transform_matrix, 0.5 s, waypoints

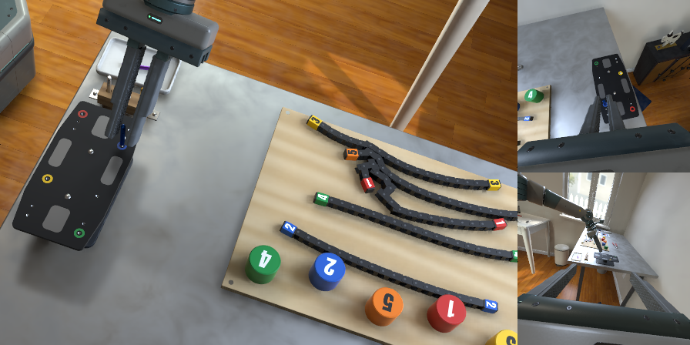R 597 -64 242, 65 70 -30, 75 -65 12, 128. L 904 298 83, 44 -36 -82, -63 -77 0, 15. Camera 1411 152 839, -45 32 -83, 31 93 19
right matrix: 0.114 0.750 0.651 0.597 0.301 -0.651 0.697 -0.064 0.947 0.117 -0.301 0.242; gripper: 0.128
left matrix: 0.636 -0.635 0.439 0.904 -0.522 -0.773 -0.362 0.298 0.568 0.001 -0.823 0.083; gripper: 0.015

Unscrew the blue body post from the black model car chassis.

right matrix: 0.113 0.750 0.652 0.596 0.301 -0.651 0.697 -0.065 0.947 0.118 -0.299 0.243
left matrix: 0.789 -0.267 0.553 0.903 -0.218 -0.964 -0.154 0.297 0.574 0.001 -0.819 0.083; gripper: 0.000
